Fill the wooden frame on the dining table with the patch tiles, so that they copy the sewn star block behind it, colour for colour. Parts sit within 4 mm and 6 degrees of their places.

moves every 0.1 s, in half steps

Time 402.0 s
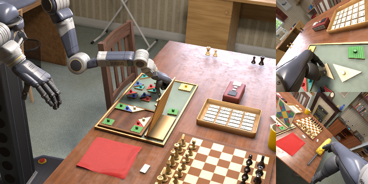C530 R427668516500600500597500475096t515488623i521606624m504606625r487607622l472604602e356678527 L536749663500600500408500462001t515466625i516443626m506456569r491460561l479461556e436712670

L488464492500500500500e499496487
L474462485m500500497r499499498l500499498
L454468472
L438478459
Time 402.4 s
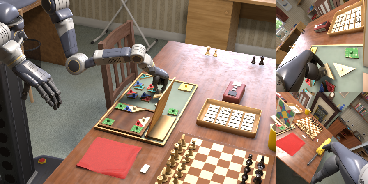C530 R427668516500600500597500475096t515488623i521606624m504606625r487607622l472604602e356678527 L531742659500600500408500462001t515466625i516443626m506456566r490459559l479460554e433713669

L425488451
L419496449r500499499l500499499
L418500446
L418500446
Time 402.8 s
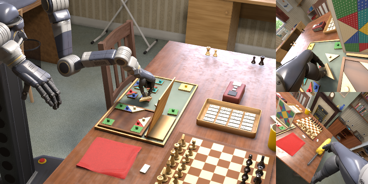C530 R427668516500600500597500475096t515488623i521606624m504606625r487607622l472604602e356678527 L514740648500600500408500462001t515466625i516444626m506456566r490459558l478459553e423716671

L416500445
L418500446
L418500446
L418500446
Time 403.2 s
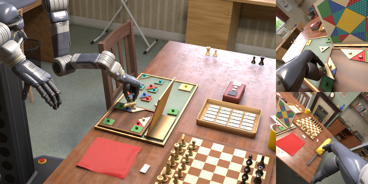C530 R427668516500600500597500475096t515488623i521606624m504606625r487607622l472604602e356678527 L496740635500600500408500462001t515466625i516444626m506456566r490458558l478459553e416718675

L423500450
L429500456
L447506468
L467512481
